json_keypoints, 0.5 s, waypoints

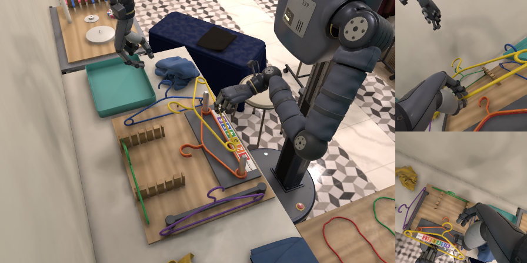R 612 -33 510, -59 24 -77, 77 -10 -62, 24, tips 14 27 124, 24 66 125, 7 67 125, -10 40 66, -21 39 60. L 368 2 234, 46 -4 -89, -89 2 -46, 3, tips 14 -36 124, 24 -53 126, 6 -55 126, -10 -43 56, -22 -41 51. Base. Camera 752 750 1111, -23 -59 -77, -93 37 0
{"right": {"points": [683.2, -61.7, 602.2, 595.3, -30.5, 523.6, 629.5, -35.0, 496.0], "thumb": [14.5, 27.2, 124.4], "index": [24.0, 66.1, 125.1], "middle": [6.8, 66.6, 124.9], "ring": [-9.6, 39.9, 66.2], "little": [-20.9, 38.7, 60.1]}, "left": {"points": [313.0, 7.1, 339.9, 358.2, 2.4, 228.3, 378.5, 1.8, 238.9], "thumb": [14.3, -36.2, 123.9], "index": [24.5, -53.4, 125.7], "middle": [6.0, -54.9, 125.6], "ring": [-10.0, -42.5, 56.0], "little": [-21.7, -41.4, 51.2]}, "base": [0.0, 0.0, 0.000]}

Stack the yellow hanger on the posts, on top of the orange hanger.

{"right": {"points": [683.2, -61.3, 602.5, 595.4, -30.2, 523.6, 629.3, -34.7, 496.3], "thumb": [14.6, 27.1, 124.4], "index": [23.9, 66.1, 125.1], "middle": [6.8, 65.7, 124.8], "ring": [-9.6, 39.9, 65.5], "little": [-20.7, 38.6, 60.1]}, "left": {"points": [294.0, 4.5, 309.4, 317.5, 1.9, 191.3, 336.7, 1.8, 196.8], "thumb": [15.8, -52.0, 118.8], "index": [22.3, -45.4, 122.6], "middle": [5.4, -47.1, 121.5], "ring": [-10.5, -42.1, 56.4], "little": [-21.2, -41.0, 51.6]}, "base": [0.1, 0.0, 0.000]}
